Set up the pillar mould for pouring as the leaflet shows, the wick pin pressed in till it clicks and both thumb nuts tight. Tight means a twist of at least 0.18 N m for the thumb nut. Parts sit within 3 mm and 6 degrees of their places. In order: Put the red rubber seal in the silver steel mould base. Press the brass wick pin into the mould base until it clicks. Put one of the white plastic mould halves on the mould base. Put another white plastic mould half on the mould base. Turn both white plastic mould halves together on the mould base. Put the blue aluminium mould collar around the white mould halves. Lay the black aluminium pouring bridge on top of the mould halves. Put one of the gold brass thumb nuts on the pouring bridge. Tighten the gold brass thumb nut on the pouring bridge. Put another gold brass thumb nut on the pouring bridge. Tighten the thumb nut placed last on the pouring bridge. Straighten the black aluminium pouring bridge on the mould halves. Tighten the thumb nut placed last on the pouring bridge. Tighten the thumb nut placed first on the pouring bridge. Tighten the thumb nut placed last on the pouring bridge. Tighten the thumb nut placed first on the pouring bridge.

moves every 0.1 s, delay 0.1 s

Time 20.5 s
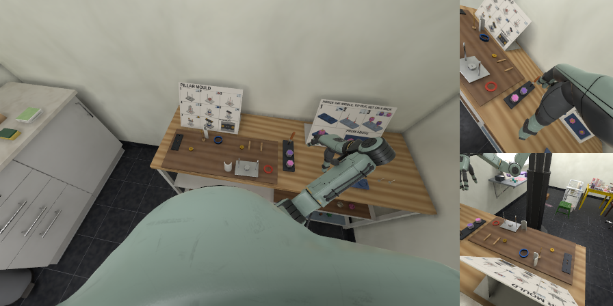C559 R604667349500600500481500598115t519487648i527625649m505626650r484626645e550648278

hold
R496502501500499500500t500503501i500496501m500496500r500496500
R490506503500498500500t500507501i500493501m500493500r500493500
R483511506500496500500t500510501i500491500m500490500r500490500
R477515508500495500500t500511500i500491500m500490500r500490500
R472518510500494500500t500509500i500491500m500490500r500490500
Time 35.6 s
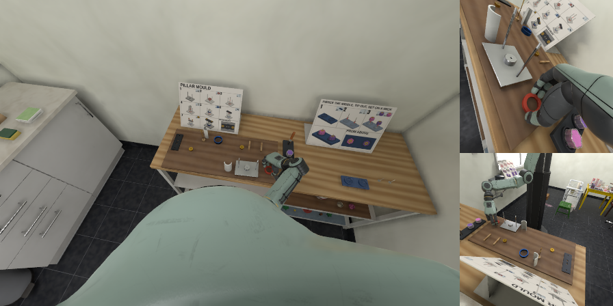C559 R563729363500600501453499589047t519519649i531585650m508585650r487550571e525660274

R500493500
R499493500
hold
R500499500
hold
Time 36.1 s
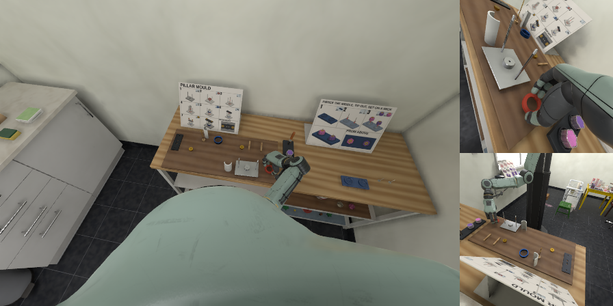C559 R563725363500600502454498589047t519519649i531585650m508585650r487550571e525660273

hold
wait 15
R500495500
R500489500
R500484500
R500481500
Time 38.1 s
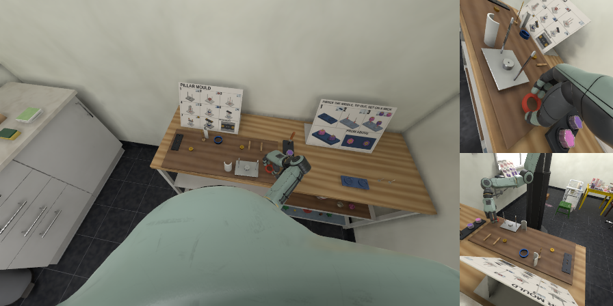C559 R563723363500600502453498588047t519519649i531585650m508585650r487550571e525660273

R499479500
R499478500
R499477500
R500477499
R500478500
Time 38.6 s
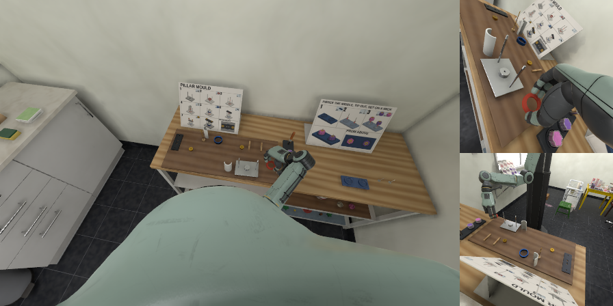C559 R563711363500600502454498589047t519519649i531585650m508585650r487550571e525660273

R500477501
R500476501
R500476501
R499479501
R496482500
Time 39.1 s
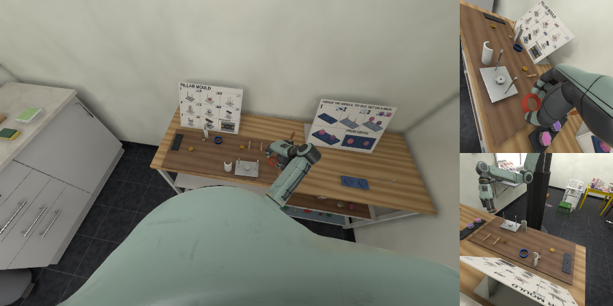C559 R563698363500600502454498589047t519519649i531585650m508585650r487550571e526659275

R489488500
R482494500499499500500
R478498500
R476500501
R476500501
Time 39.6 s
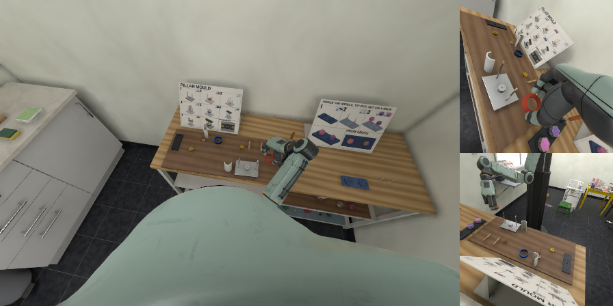C559 R556692363500600501453499588047t519519649i531585650m508585650r487550571e523660274

R477499501499500500500
R477500501
R476501501500500499500
R476501501
R477501501
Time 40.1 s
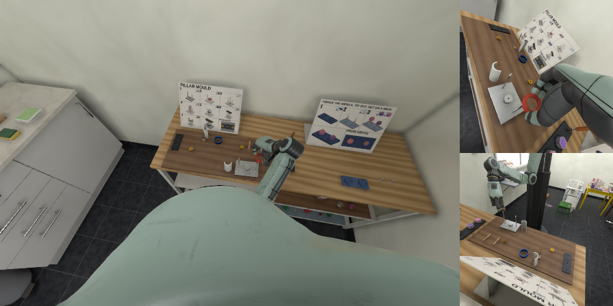C559 R543693364501600500453501588047t519519649i531585650m508585650r487550571e517662271

R478500502
R479501502499500500500
R483506501
R487511500
R493517500
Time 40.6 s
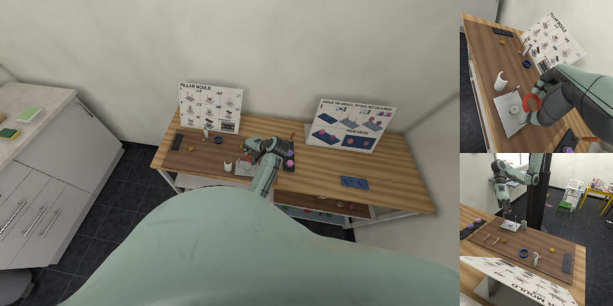C559 R531694365502600499453502588047t519519649i531585650m508585650r487550571e512663268

R498521500
R500521500
R500520501
R499516500
R499511499
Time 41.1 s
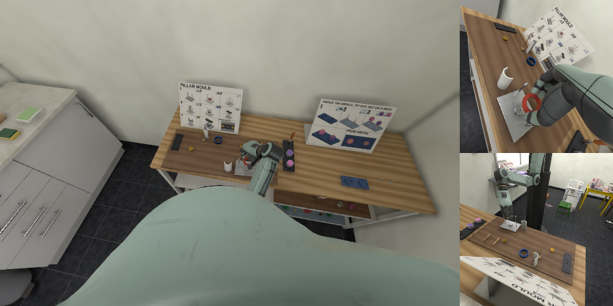C559 R529705365502600499453502588047t519519649i531585650m508585650r487550571e510664265

R500506500
R500502500
hold
hold
R500503500
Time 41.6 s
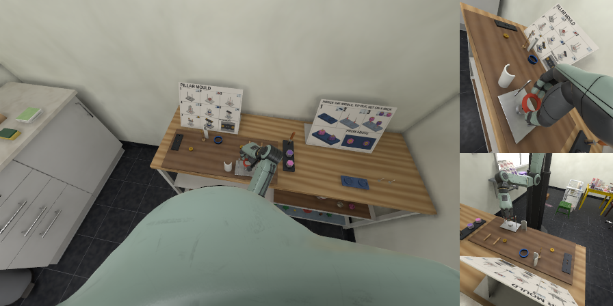C559 R529708365502600499453501588047t519519649i531585650m508585650r487550571e510664264

R500506500
R500510500
R500513500
R500514499500500499500
R500514499
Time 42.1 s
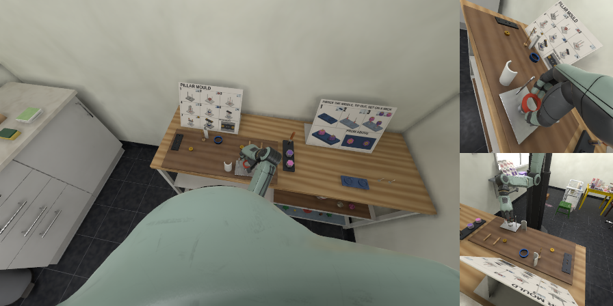C559 R529713365502600499453502588047t519519649i531585650m508585650r487550571e510664264

R500514499499500500500
R500512499
R501509499
R501507500
R500504500
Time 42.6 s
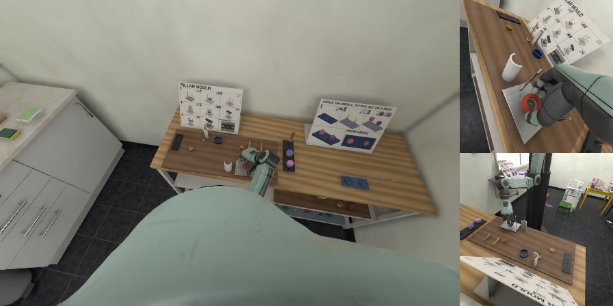C559 R529719364502600498453503588047t519519649i531585650m508585650r487550571e509664263

hold
hold
hold
R500500501
R500501501
R500502501
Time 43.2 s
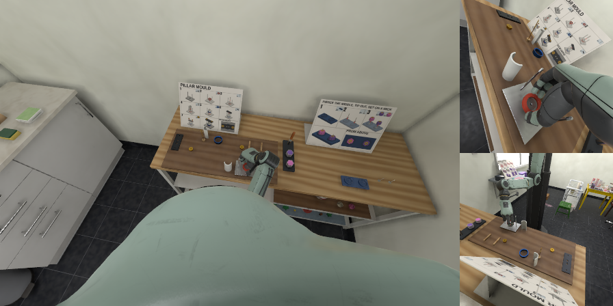C559 R529720365502600498453503588047t519519649i531585650m508585650r487550571e509664263

R500503500
R500503500
R500504500
R500505500
R500504500
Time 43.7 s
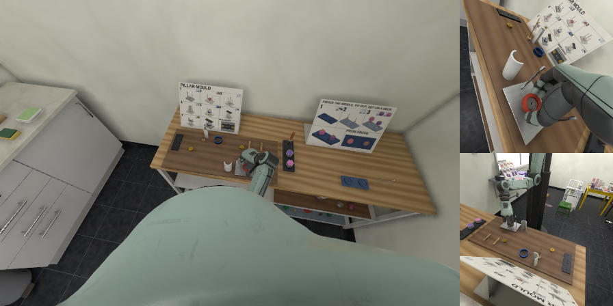C559 R529722365502600498453503588047t519519649i531585650m508585650r487550571e509664264

R500504500
R500506500
R500506500
R499504500t500506499i499496499m500496498r500501499
R500502500
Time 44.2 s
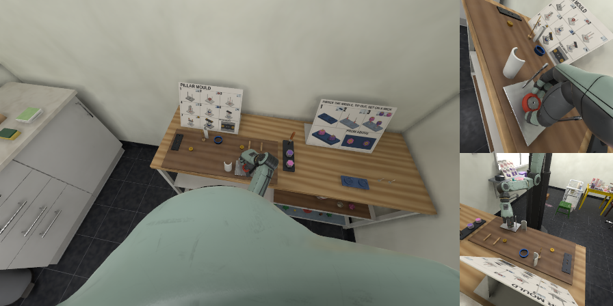C559 R529725365502600498453503588047t519519649i531585650m508585650r487550571e509664264

hold
hold
R500501499
R500502499
hold
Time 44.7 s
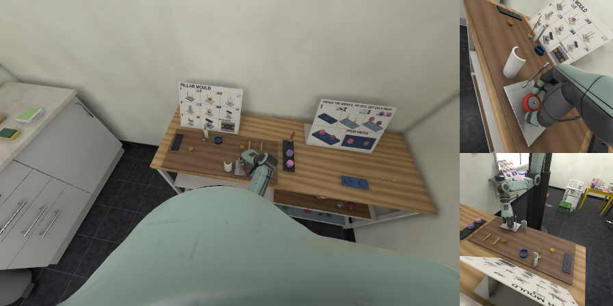C559 R529725365502600498453502588047t519519648i531585650m508585649r487551570e509664264

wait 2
Rt500503500i500498500m500498500
Rt501500500i500499500m500499500
Rt500499500i500501500m500501500
hold
Rt500499500i500501500m500501500
Rt500498500i500501500m500501500
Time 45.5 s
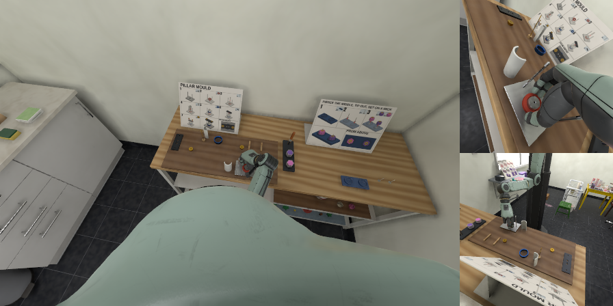C559 R529725365502600498453503588050t519518649i531587650m508587649r487551570e509664263

Rt500495500i500506500m500506500
Rt500493500i500512500m500513500r500499504
Rt500496500i500510500m500511500r500499506
Rt500499500m500506500r500499506
Rt500502500r500499505
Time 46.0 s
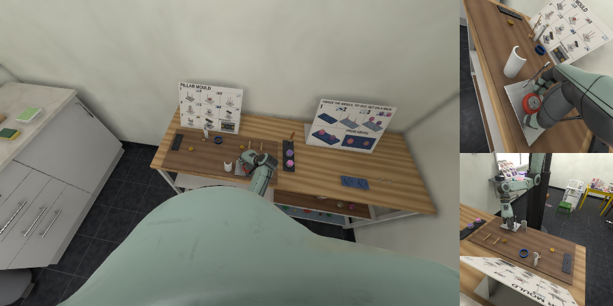C559 R529726365502600498453503588068t519512649i531598650m508599649r487549575e509664263

hold
hold
Rr500500501
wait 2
R500495500
R500489501
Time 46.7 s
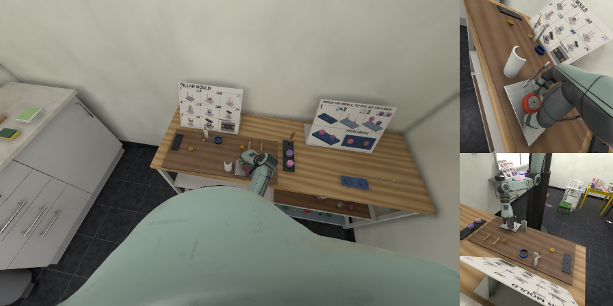C559 R529725365502600498453503588066t519513649i531599650m508599649r487549579e509664263

R500484501
R500480500
R500476500
R500474500501500501500
R500474500
